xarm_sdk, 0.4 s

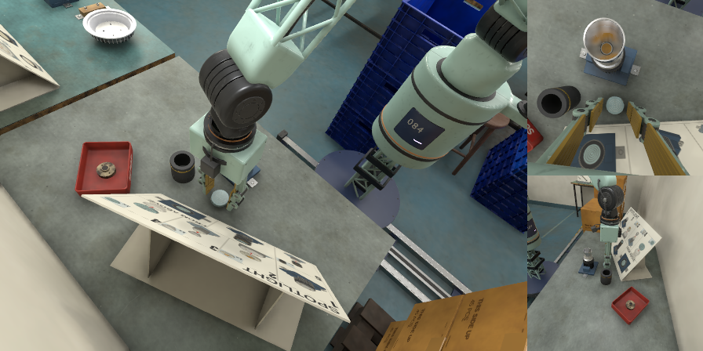R 806 -267 40, 0 0 -100, -16 99 0, 61. Base. Camera 1058 -59 678, -49 -23 -84, -66 73 19
arm.set_servo_cartesian([805.9, -266.7, 40.0, -179.9, -0.1, -170.6])
arm.set_gripper_position(294)
base.move(0.0, 0.0, 0.0)

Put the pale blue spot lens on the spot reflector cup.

arm.set_servo_cartesian([806.0, -266.2, 32.9, -179.9, 0.0, -170.6])
base.move(0.0, 0.1, 0.0)
